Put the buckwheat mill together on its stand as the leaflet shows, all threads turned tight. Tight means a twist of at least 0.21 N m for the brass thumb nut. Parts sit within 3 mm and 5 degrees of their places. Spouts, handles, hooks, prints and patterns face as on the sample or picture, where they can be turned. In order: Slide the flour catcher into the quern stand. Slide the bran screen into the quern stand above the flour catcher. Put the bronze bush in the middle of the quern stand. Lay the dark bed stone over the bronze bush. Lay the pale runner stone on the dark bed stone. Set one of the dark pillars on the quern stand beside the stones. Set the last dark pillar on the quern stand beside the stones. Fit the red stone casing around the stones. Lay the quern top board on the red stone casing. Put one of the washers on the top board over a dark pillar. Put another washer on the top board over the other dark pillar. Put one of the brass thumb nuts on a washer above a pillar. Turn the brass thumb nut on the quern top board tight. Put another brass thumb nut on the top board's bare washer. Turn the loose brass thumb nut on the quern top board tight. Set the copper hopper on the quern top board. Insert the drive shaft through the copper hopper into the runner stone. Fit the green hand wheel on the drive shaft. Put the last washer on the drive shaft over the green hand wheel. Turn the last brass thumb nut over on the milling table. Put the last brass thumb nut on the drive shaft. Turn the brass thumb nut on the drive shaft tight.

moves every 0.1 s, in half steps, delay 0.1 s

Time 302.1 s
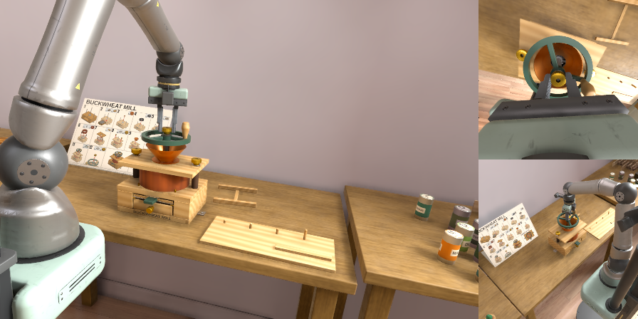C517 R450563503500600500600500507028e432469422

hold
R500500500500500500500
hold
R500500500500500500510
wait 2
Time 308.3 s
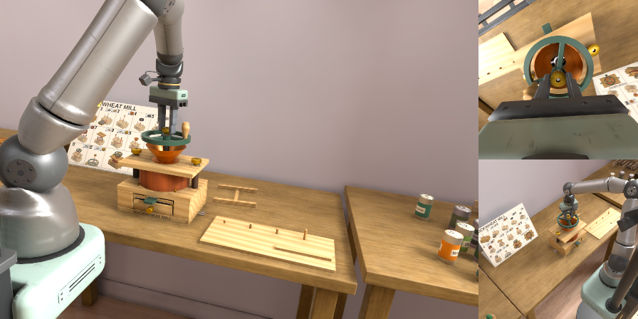C517 R450564503500600500426500567030e452476418

R500500500500608500500e452478508
R500500500498608499500
R500500500498608499500e464486508
R500500500500608500500
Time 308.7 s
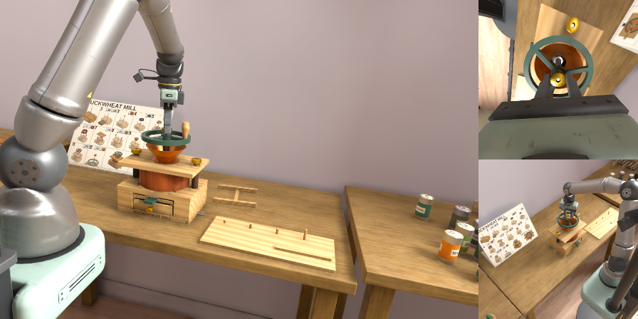C517 R450564503500600500500500600030e443472419

R500500500500608500500
R500500500498608499500e472494506
R500500500498608499500
R500500500500606500500
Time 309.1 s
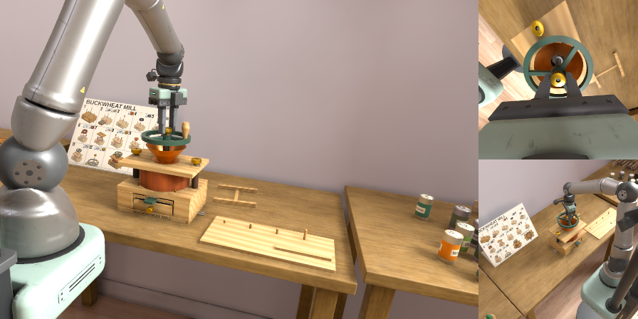C517 R450564503500600500574501568030e436470421

R499500502500608500500e484494507
R499500502500600500500
R500500500500562500500
hold
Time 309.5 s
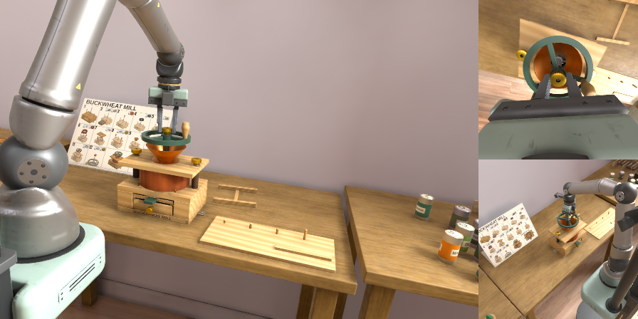C517 R450564503500600500600500506030e432469422

hold
R500500500500500500500
hold
R500500500500500500510
R500500500500500500508
